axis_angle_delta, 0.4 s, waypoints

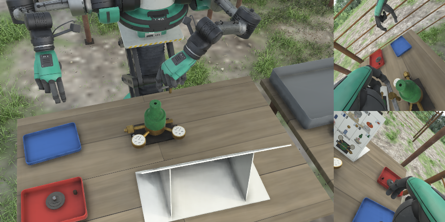R 454 -423 233, 0 -1 -100, 100 -2 0, 56, tips 15 11 124, 24 82 125, 6 83 125, -10 40 66, -21 39 59. L 528 -73 248, -1 1 -100, -13 99 1, 43, tips 15 -8 125, 15 -85 125, 6 -45 63, -10 -43 56, -22 -42 51. Base. Camera 1217 -322 982, -61 21 -76, 29 96 4

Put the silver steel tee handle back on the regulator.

right position: 0.0 0.0 0.0; rotation: -0.54 0.28 -0.79 0.1; gripper: 5.7; thumb: 0.0 -0.1 0.0; index: 0.0 0.0 0.0; middle: 0.0 0.0 0.0; ring: 0.0 0.0 0.0; little: 0.0 0.0 0.0
left position: 0.1 -5.2 -2.8; rotation: -0.08 -0.04 -1.00 7.9; gripper: 2.8; thumb: 0.1 -1.3 0.0; index: 0.2 1.3 0.0; middle: 0.0 0.0 0.0; ring: 0.0 0.0 0.0; little: 0.1 0.1 0.0
base: 0.0 0.0 0.0
